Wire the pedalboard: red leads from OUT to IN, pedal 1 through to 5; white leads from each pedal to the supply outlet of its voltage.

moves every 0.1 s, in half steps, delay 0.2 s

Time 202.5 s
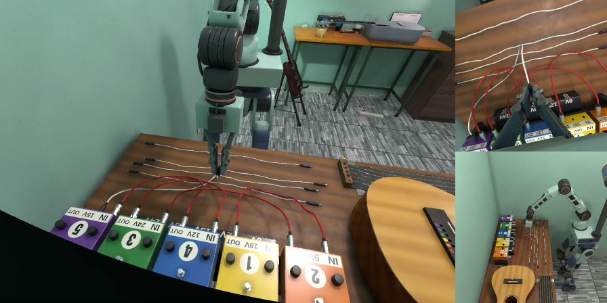C543 R496601343498599488598500482009e514472414

R480540436
R491556473
R501560503
R505558518
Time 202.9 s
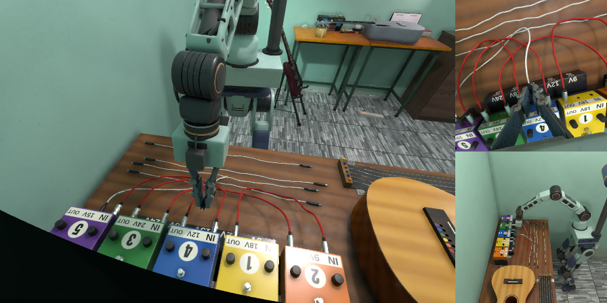C543 R488606322498599488598500482009e511486400

R505556518
R503554514
R503546507
R501534503
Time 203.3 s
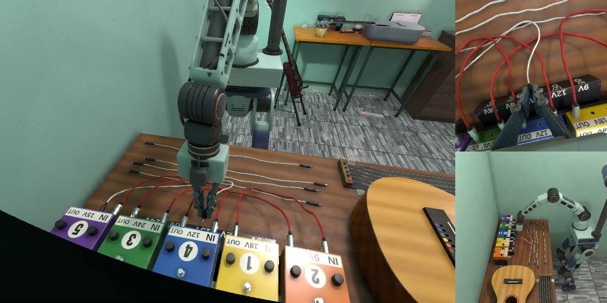C543 R489619324497599486598500483009e510491396

R500520500
R500510500
R500504500
hold
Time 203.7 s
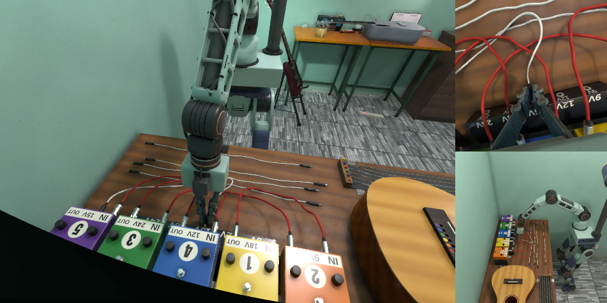C543 R489627325498599487598500483009e509495394

hold
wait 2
R498498492
R498498484
R497498483
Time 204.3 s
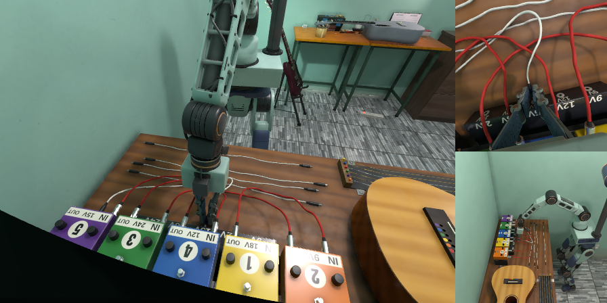C543 R489627325498599487598500483009e509496394

R497498483
R497500479
R496500476
R496500473
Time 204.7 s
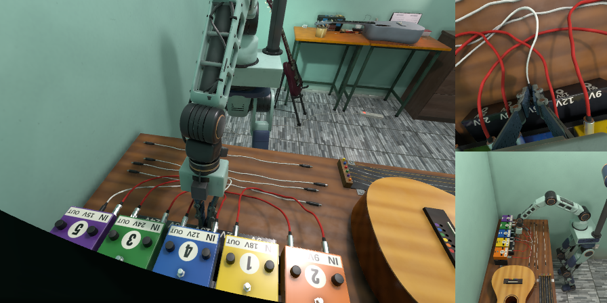C543 R489627322498599487598500483009e509498392

R495500475
R496500473
hold
hold
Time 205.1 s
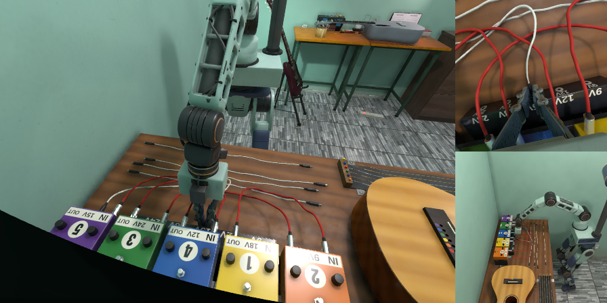C543 R488627321498599489598500483009e508500391

R498500489
R501500503
R499500504
R501500503497500501510
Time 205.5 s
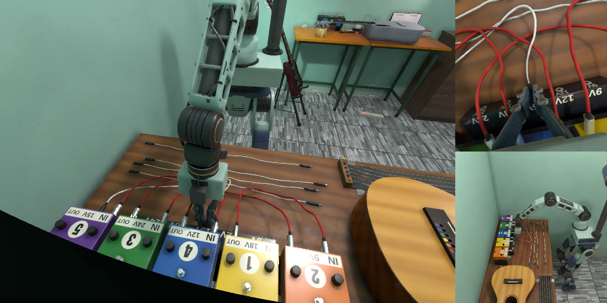C543 R488627321498599489598500483009e508499392

R501500503500500500508
hold
hold
R500496500
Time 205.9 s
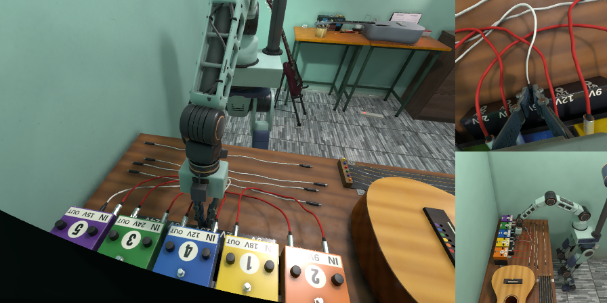C543 R489627321498599486598500483015e508498392

R501478503
R500454507
R502432511
R502420511
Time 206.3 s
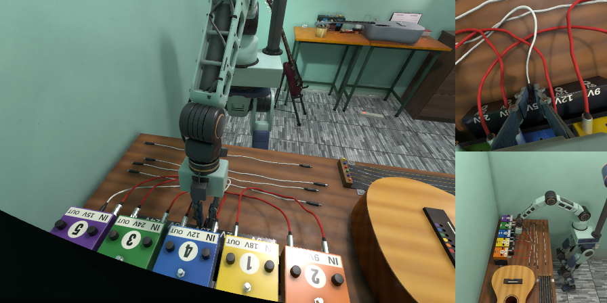C543 R489625322498599486599500483017e509496393

R502416511
R507418512500498500500
R530434517500484500500
R555450519502468501500
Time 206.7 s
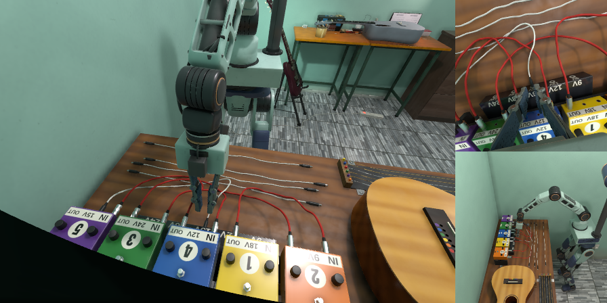C543 R489608324498599486598500483017e510485401

R575474521502454501500
R585494520503446499500
R588504519501444498500
R588504519500446500500
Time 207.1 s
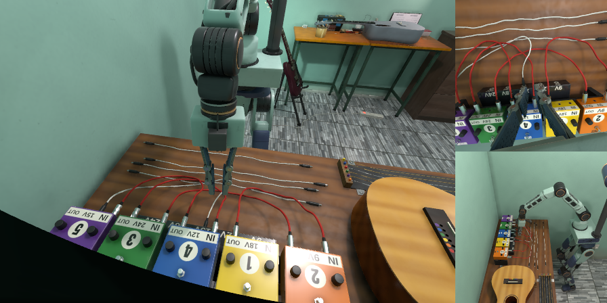C543 R499597328500599486600501505017e512477408

R588504519500446500500
R588502519500446500503
R588502519500446500500
R588502519503446499503e518502498
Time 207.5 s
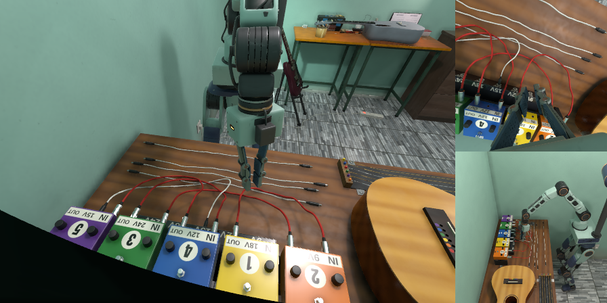C543 R519598333506599487589500546017e515475411

R588504519503444499500
R589504520500444500500
R589504520500446500500
R585512520501448498500
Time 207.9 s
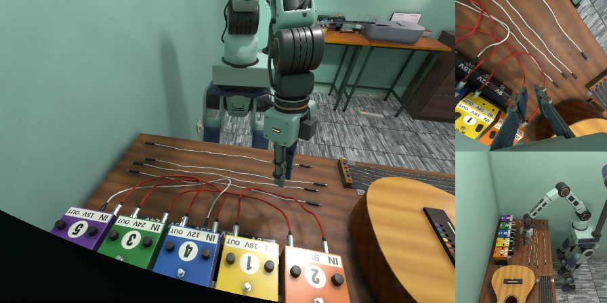C543 R538598337510599492562500578021e518475411

R578538516501454498500
R566562509500466500500
R543578504500480500500
R520576499
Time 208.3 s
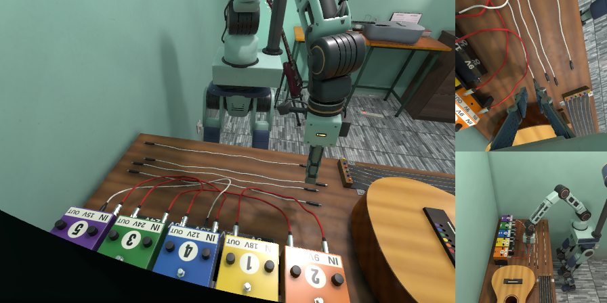C543 R557602341513599496528500596021e522478408

R506558499
R503536499
R503518499
R502510501
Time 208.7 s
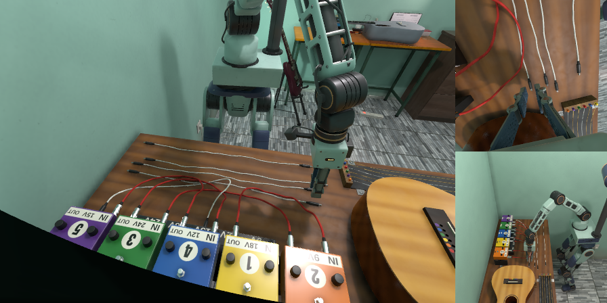C543 R563618342513599498519499598021e526487400

R500504500
hold
hold
R502514497500502500500
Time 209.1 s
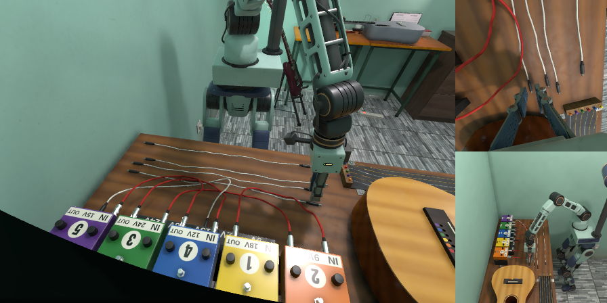C543 R563621342513599498519500598021e526489399

R503528495500504500497
R503536495500506500500
R505534496
R504528498498502499500
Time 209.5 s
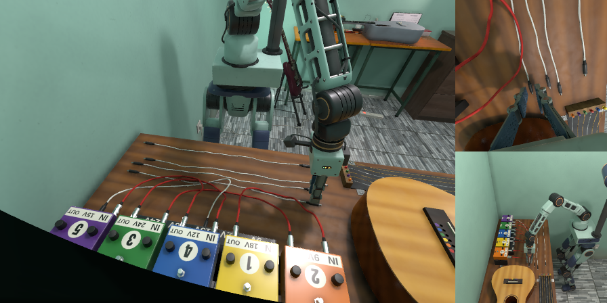C543 R564624341513599497521500598021e527491398

R501522498
R500512500
R501506498500500500482
hold
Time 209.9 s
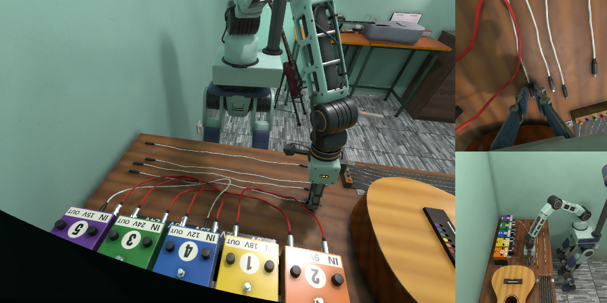C543 R564630341514599497523500597018e528495395

hold
R500504500
hold
hold
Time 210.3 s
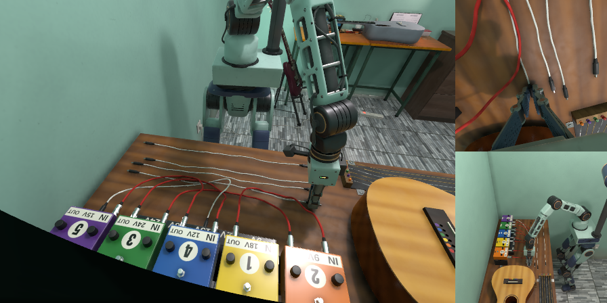C543 R565630341514599497523500597010e528496395

R500498500
R497478501
R493452500
R489428502
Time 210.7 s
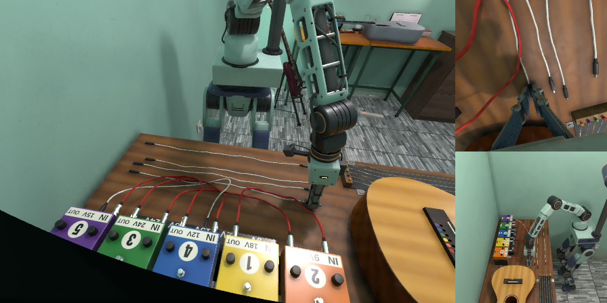C543 R565630341514599497523500597009e528495395

R488418507502502501500
R486414510502506501500
R480418516500514500500
R471444529501532498500
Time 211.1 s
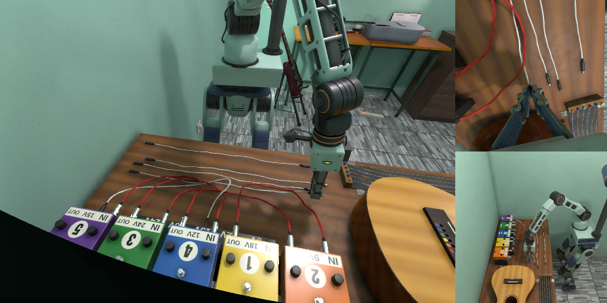C543 R562617341514599496523500597009e526486401

R465472542503548499500
R465488546500554500500
R464492548500556500500
R462494547502556501500
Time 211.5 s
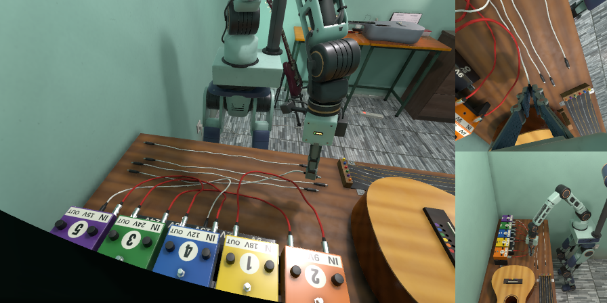C543 R557604347513599494545500589009e524475412

R458494542502554501500
R455494540502556501500
R449494538503556499500
R447496530500554500500
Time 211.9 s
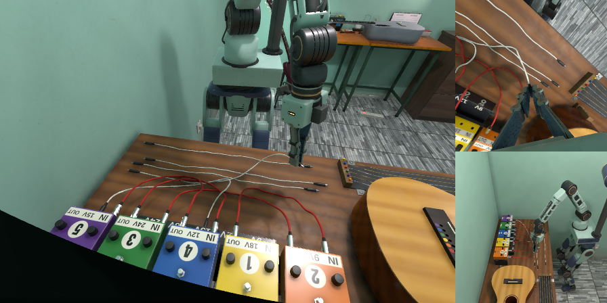C543 R548602357509599489578500563009e525468422

R440498523500556500500
R431498510500556500500e507494514
R423500493502554501500
R420498457502548501500
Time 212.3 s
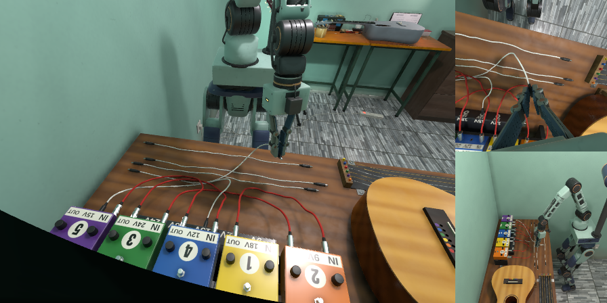C543 R536601364504599486597500524009e526464428

R420496426502540501500
R430494406500524500500
R445494394499512502500
R454494388
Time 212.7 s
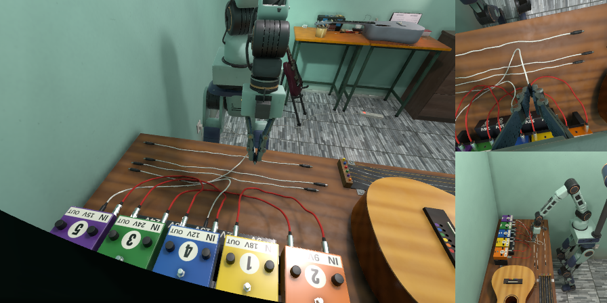C543 R519601356499599487599500488009e525466424

R458494386
R459500392
R464508402
R478528435
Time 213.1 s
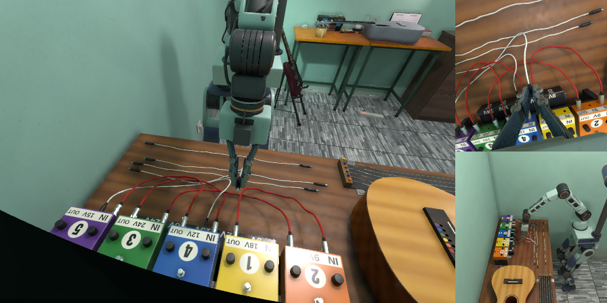C543 R508600332497599488598501482009e522477409

R492546468
R500554493
R504552508
R508552520498500499500
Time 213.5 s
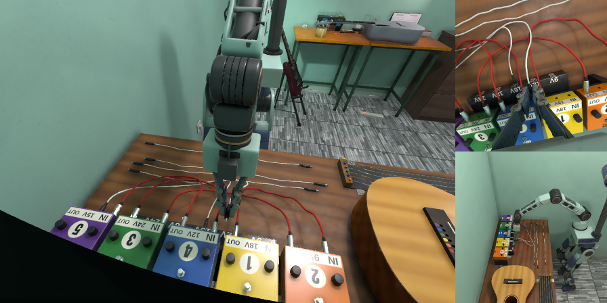C543 R503605317497599487598500482009e518489398

R513550528
R514550526
R511550517
R504544508
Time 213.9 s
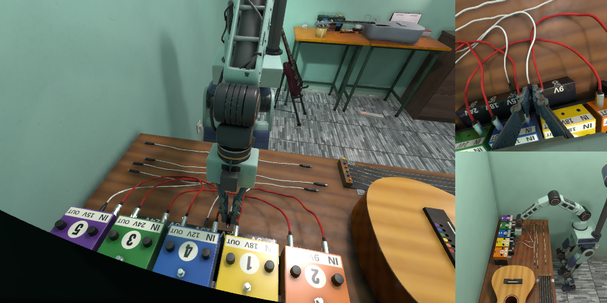C543 R504617320498599486598500482009e519491396

R500532500
R501518498
R500510500
R500504500
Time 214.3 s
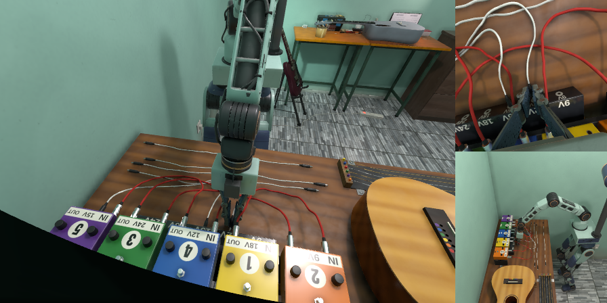C543 R505626322498599486598500482009e519495394

hold
hold
hold
hold
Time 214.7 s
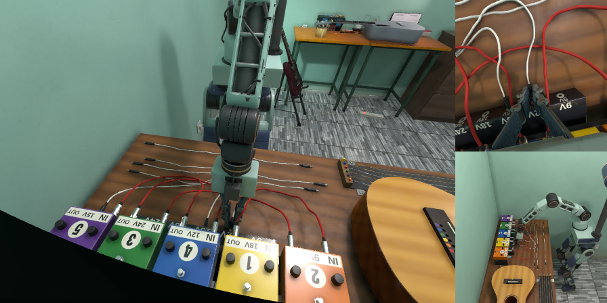C543 R505628322498599486598500482009e519496393

R498498492
R497498486
R497498483
R495500482
R495500478
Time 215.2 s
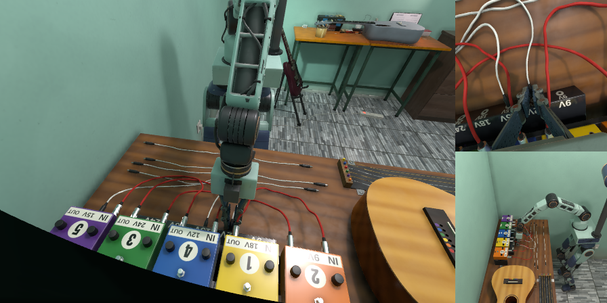C543 R505627321498599487598500482009e518497393

R496500473
R494500470
R494498465
hold
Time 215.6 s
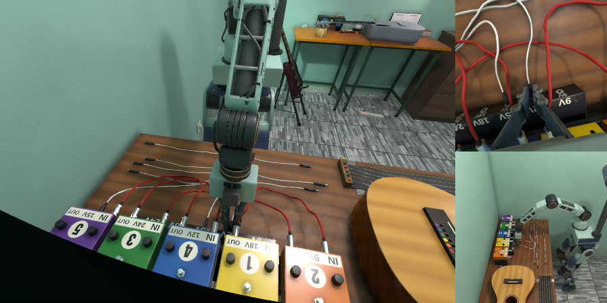C543 R505627319498599489598500482009e518499391

hold
R498500489
R501500503
R501500506
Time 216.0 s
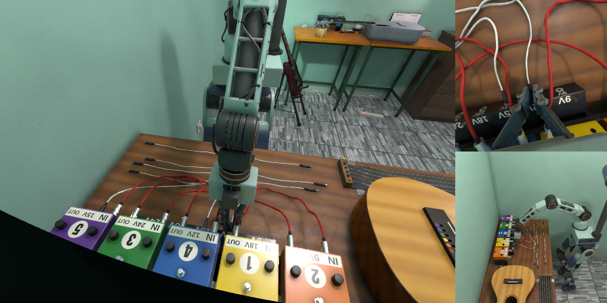C543 R505627318498599489598500482009e518501391

R501500503499500502510
R501500503501500503508
hold
R502500501500500500500
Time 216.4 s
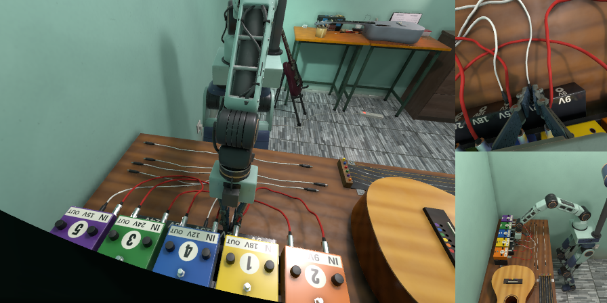C543 R504627319498599486598500482013e518498392

R502496501
R502478504
R503456507
R502432508
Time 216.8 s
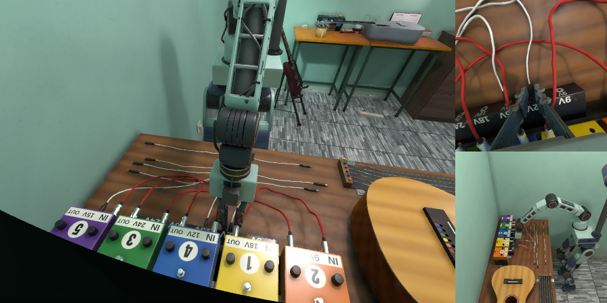C543 R505626319498599486598500482017e518498392

R501420510
R502414511
R498416513500502500500e511454538
R477430523500516500500
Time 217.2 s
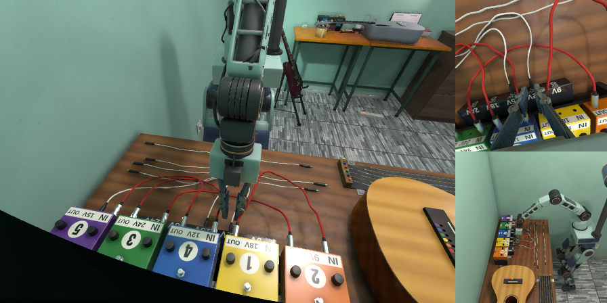C543 R505611321498599486598500483017e519489398

R450448539500530500500
R425472549501544498500
R412494554501552498500
R408504557503556499500
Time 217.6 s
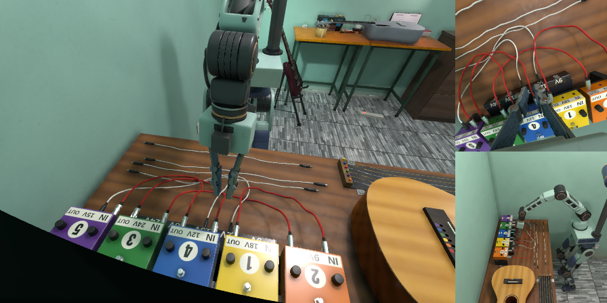C543 R498597328496599486595500468017e520479406

R411504556502554501500
R408502557500554500500
R409502555500554500503
R405502557502556501500
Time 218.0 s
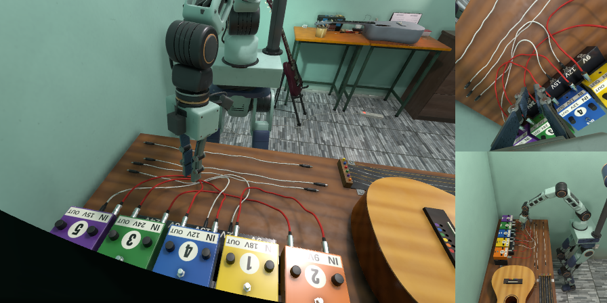C543 R478598340491599490574500432017e517476410

R409504555502556501500
R411504556500554500500
R411504556500554500500
R409508555502554501500
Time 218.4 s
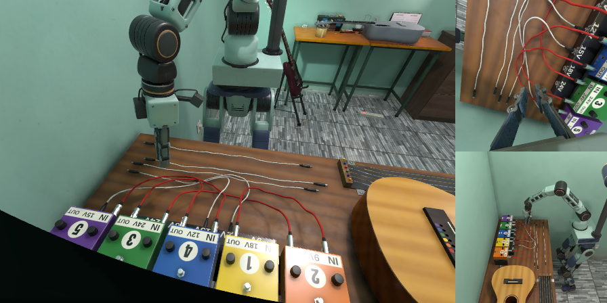C543 R458598352488599495538500408020e512476410

R409518555502552501500
R419540547500544500500
R433562540500536500500
R454574523499522502500
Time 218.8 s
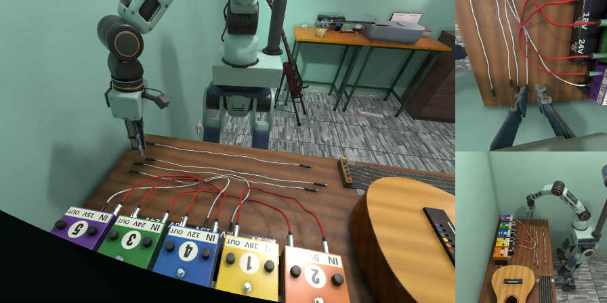C543 R438602364487599500499500400020e505479407

R475574510499510502500
R487558506
R493536503e494522484
R500516500e502512489
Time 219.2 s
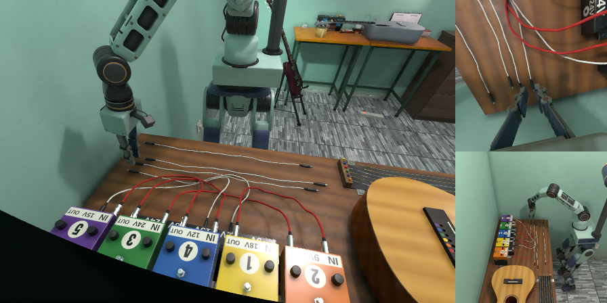C543 R429617369487599502484500401020e496489400

R500508500e501506496
Re500502500
R500502500
hold
